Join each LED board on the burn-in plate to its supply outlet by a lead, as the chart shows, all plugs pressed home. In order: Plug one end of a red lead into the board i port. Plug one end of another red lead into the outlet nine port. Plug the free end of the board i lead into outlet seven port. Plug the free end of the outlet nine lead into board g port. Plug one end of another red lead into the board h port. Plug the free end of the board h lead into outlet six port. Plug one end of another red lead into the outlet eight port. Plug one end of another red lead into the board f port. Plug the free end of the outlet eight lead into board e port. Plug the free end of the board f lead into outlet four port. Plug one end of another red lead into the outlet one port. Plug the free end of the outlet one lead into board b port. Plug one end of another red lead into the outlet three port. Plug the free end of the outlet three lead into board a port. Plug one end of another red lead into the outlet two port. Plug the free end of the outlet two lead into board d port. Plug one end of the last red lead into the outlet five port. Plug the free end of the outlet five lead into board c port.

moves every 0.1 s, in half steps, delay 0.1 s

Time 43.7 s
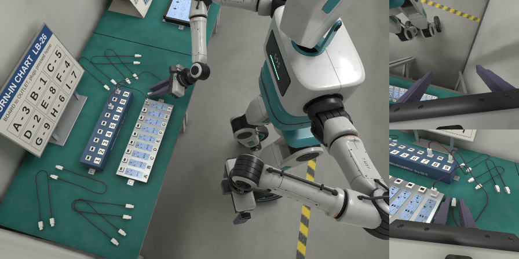C565 R458793433424565504505500600025e511717498 L532735305500600500517500401128e604670282

hold
hold
R500500500500500500475
hold
hold
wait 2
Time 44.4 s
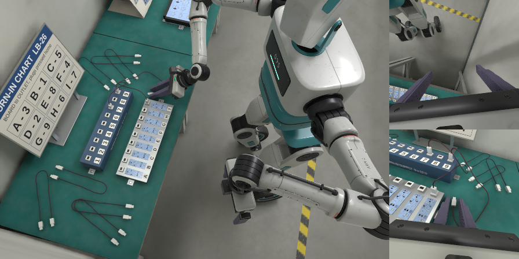C565 R458794433424565504505500600021e511718497 L532735305500600500517500401128e604670282

hold
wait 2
R500474500503498500500e497476503
R500448500508494500500
R500448500524480497500
R500458497540468494500
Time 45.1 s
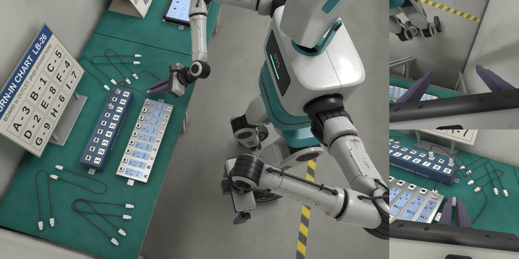C565 R458789433424564504503497600012e511714498 L532735305500600500517500401128e604670282

R499464496549462491500
R496468493550460493500e493442477
R496470490550460493500
R495470486549460491500
R492472483547460490500
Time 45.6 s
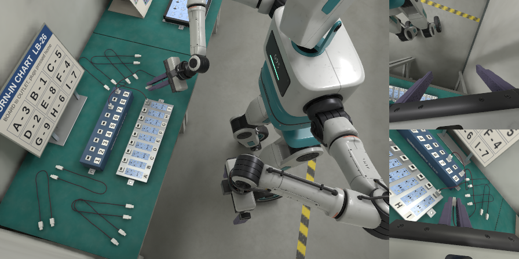C565 R458780431426567506471460587012e509699494 L532735305500600500517500401128e604670283

R493476480547460490500
R491480475547460490500
R489484473547458490500
R489488473547458490500
R489490470547458490500e500470452
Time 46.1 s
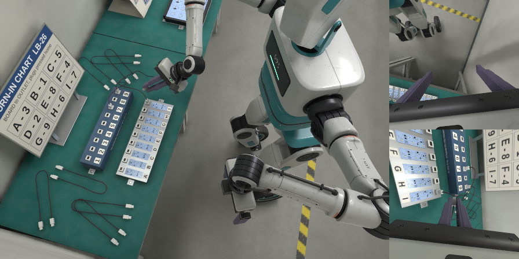C565 R455772425429570510437432538012e509688484 L532735305500600500517500401128e604670283

R487494468546456488500e502468452
R487498468545456487500
R489498470544456490500
R490500468544456490500
R489502467545456487500
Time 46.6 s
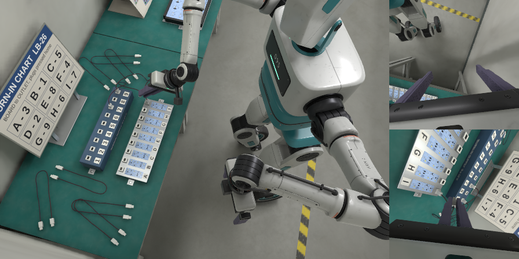C565 R452771417432573513427435478012e509681470 L532735305500600500517500401128e604670282

R489502470545456487500
R490504468542454487500e499512469
R492506467542454487500e496522474
R494510470543454485500
R494512470542454487500
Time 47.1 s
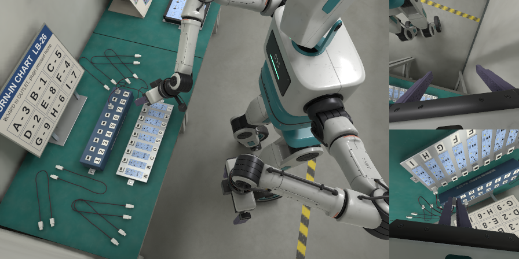C565 R449772408436575515441465427012e509683460 L532734305500600500517500401128e604670282

R499520472542454487500
R506528473537456488500
R512538481523472493500
R516542488507490496500e496530487
R512526495501498499500e496524496
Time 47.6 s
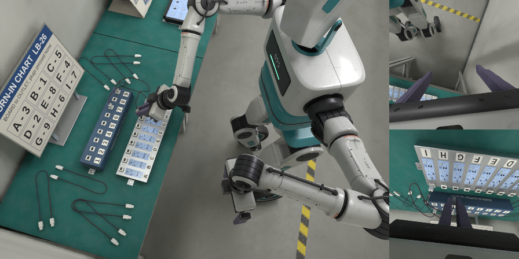C565 R450779400438577518472499404012e510688450 L532735305500600500517500401128e604670282

R504508499
hold
R500500500
hold
R501506501
R501510501
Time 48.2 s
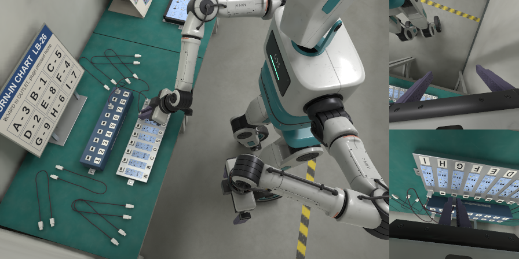C565 R451782400439577518473500404012e510691450 L532735305500600500517500401128e604670282

R501512501
R500512500
R500514500
R500514500e496518504
R500518500e494524508
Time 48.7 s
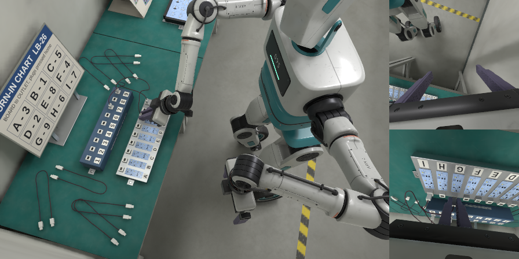C565 R452785400438577518473500404012e509693449 L532735305500600500517500401128e604670282

R500524500e494528508
R500528500
R501530501
R501524501
hold
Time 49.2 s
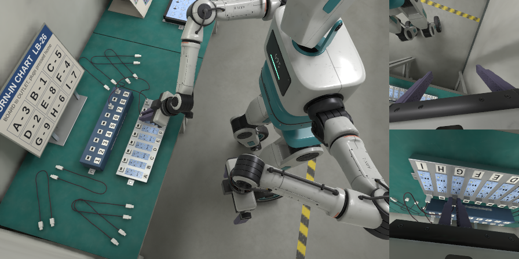C565 R452787400437576518473500404012e508697450 L532735305500600500517500401128e604670282

hold
hold
R500506500
R500498500499500496513
R500498500500500497500
hold
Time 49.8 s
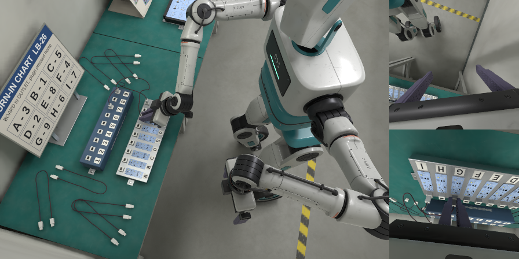C565 R452787400438576518473500404012e508696450 L532735305500600500517500401128e604670282

hold
R504496499
R517480495
R534460490
R549434486
